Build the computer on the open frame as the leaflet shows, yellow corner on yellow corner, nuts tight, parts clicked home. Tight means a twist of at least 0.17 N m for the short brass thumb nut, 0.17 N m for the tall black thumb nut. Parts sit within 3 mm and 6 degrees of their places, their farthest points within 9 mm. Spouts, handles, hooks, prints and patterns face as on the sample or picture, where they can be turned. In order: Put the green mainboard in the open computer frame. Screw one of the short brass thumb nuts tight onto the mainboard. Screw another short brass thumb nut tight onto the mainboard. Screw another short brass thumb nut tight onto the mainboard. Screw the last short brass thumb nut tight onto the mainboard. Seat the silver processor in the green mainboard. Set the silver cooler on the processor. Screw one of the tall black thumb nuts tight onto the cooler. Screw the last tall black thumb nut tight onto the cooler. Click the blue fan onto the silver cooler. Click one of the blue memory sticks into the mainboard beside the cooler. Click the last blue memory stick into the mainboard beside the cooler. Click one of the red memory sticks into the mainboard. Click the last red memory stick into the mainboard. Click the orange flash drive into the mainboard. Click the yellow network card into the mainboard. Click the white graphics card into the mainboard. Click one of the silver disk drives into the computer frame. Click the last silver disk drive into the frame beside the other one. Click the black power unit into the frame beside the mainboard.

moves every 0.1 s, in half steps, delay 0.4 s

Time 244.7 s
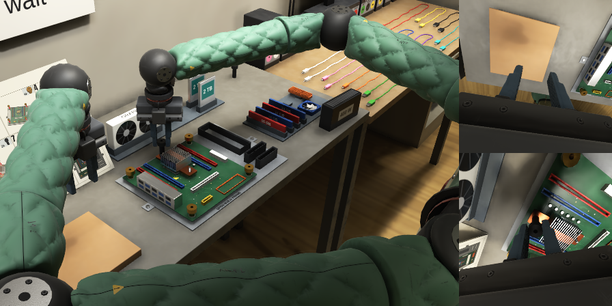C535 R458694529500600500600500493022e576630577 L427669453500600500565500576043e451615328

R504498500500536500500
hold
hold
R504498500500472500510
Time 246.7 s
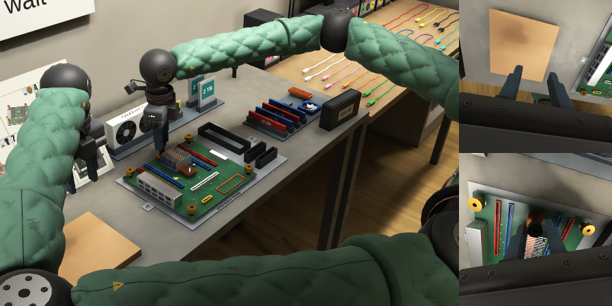C535 R458694529500600500514500599031e576631577 L427669453500600500565499576043e451614328

R502498500500394502500e486508492
R504496500500394500500 Le494510516
R504496500500394500500
R502498500500396500500
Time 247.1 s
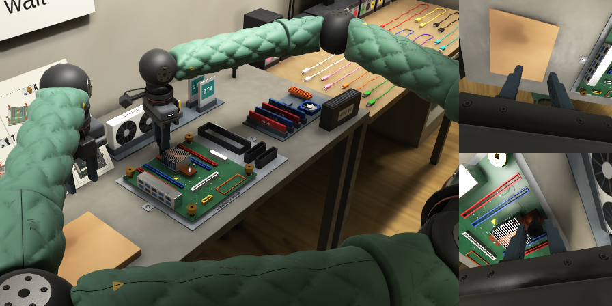C535 R458694529500600500439500579031e576632577 L427669453501600500565499576043e451614328

R502496500500396500500
R504498500500396500500e488502492
R504498500500410500500
R502494500500434500469
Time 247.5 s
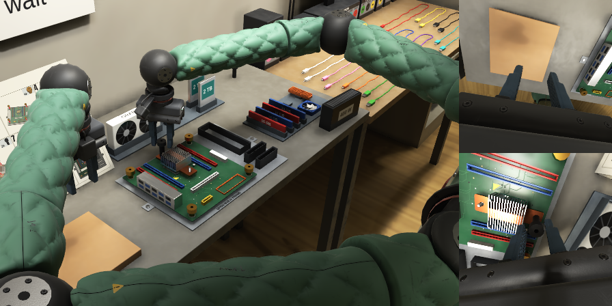C535 R458694529500600500401500510031e576633577 L427669453501600500565500576043e451615328

R502496500500490500500
R502496500500542500500
R504498502500580500500
R504498502500598500500
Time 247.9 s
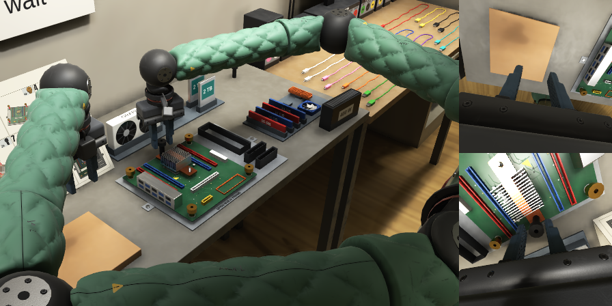C535 R458694529500600500418500443031e576632577 L427669453501600500565500576043e451615328

R504498502500604500500
R504498502500606500500
R504498502500608500500
R504498502500606500500e488502492
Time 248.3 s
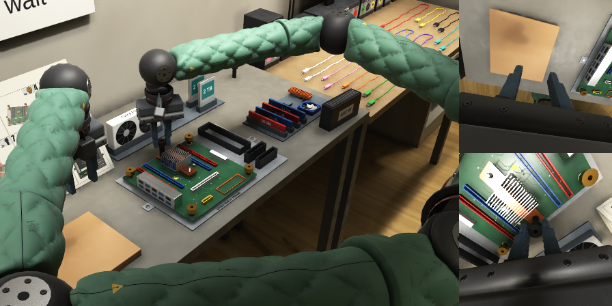C535 R458694528500600500403500476021e576632577 L427669453501600500565499576043e451615328

R504498502500604500500
R504498502500604500500
R506498502500608500500
R506498502500608500500
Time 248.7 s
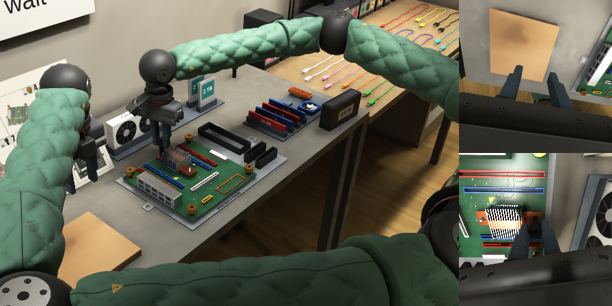C535 R458694528500600500416500554021e576633577 L427669453501600500565499576043e451615328

R506498500500606500500
R506498500500608500500e488500492
R506498500500600500500
R506498500500590500500
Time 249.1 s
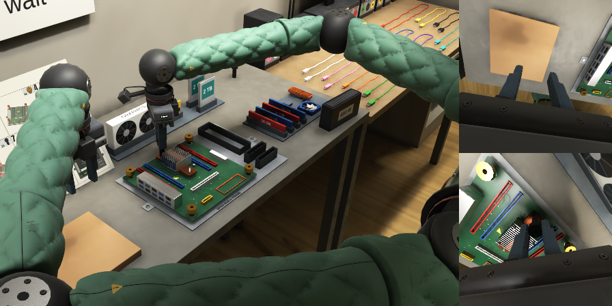C535 R458694528500600500479500598021e576632577 L427669453501600500565499576043e451615328

R506498500500576500500
R506498500500562498500
R506498500500554498500
R506498500500552500500
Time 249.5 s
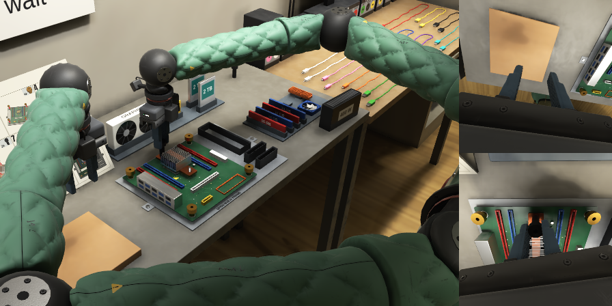C535 R458694529500600500553500585021e576631577 L427669453501600500565500576043e451615328

R506498500500552498500
R506498500500550498500
R504498500500552500500
R504498500500550498500
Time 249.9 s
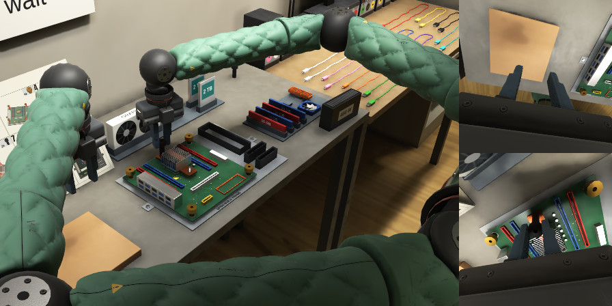C535 R458694529500600500586500552021e576631577 L427669453501600500565499576043e451615328

R504498500500544498500
R504498500500532500500
R504498500500488500500
hold
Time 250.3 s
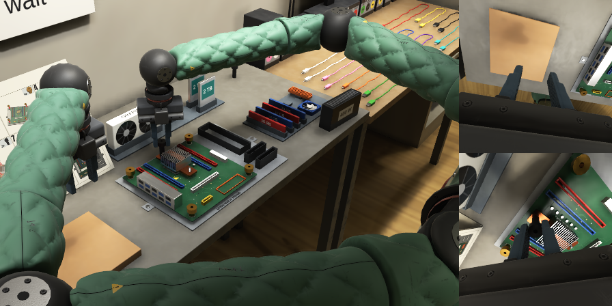C535 R458694529500600500599500515021e576631577 L427669453501600500565499576043e451615328

hold
hold
hold
R502498500500510500500
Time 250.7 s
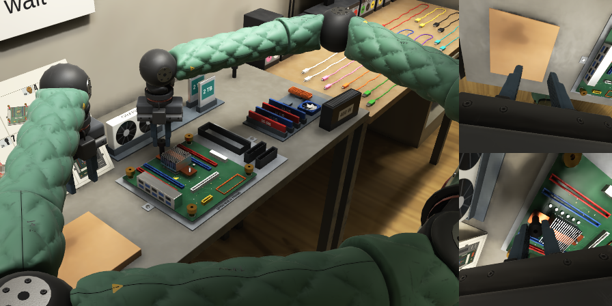C535 R458694529500600500600500507021e576631577 L427669453501600500565499576043e451615328

R502498500500520500500
R502498500500516500500
R502498500500508500500
hold
hold
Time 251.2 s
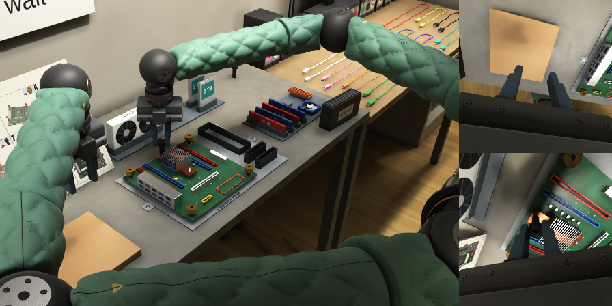C535 R458694529500600500600500503021e576631577 L427669453500600500565500576043e451615328

R502498500500506500500
R502498500500512500500
hold
hold
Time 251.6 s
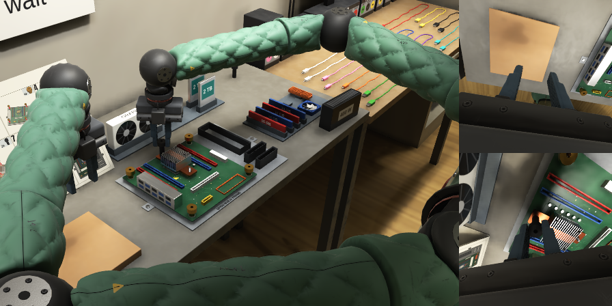C535 R458694529500600500600500498021e576631577 L427669453501600500565499576043e451615328

R502498500500502500513
hold
hold
R504496500
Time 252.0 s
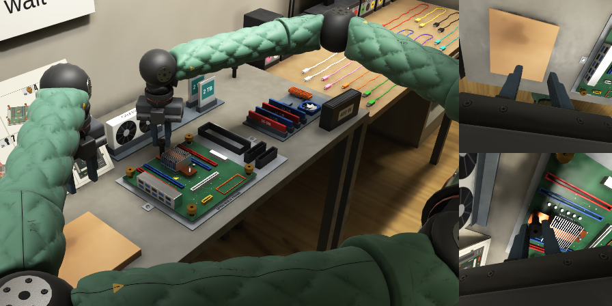C535 R458694529500600500600500494021e576631577 L427669453501600500565500576043e451615328

hold
hold
hold
hold
R502470500
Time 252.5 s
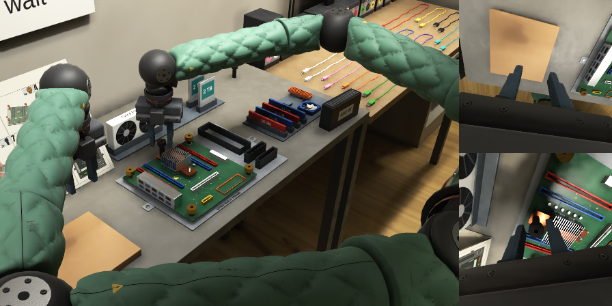C535 R458694529500600500600500493034e575631577 L427669453501600500565499576043e451615328

R504440506500498500500
R512420524500486502500
R523416546500472502500
R533432571500460500500
